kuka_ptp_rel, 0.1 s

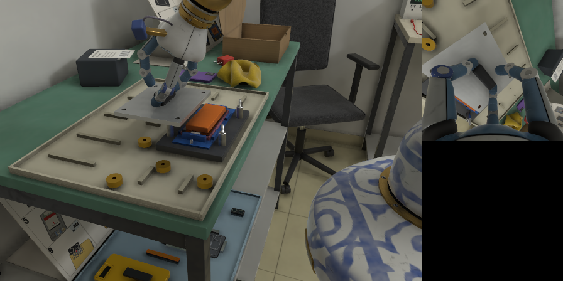R joints 39 14 6 127 41 12 4, 478 -229 975, 51 -14 -85, 18 -95 26, 44, tips 0 -38 147, 12 7 141, -32 20 147. Torso joints 535. Base. Camera 326 355 1208, 8 -86 -51, -100 -9 -1

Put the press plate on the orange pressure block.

PTP_REL {A1 5.19, A2 -1.67, A3 1.72, A4 2.23, A5 4.27, A6 1.29, A7 -7.20}
GRIP(28.2)
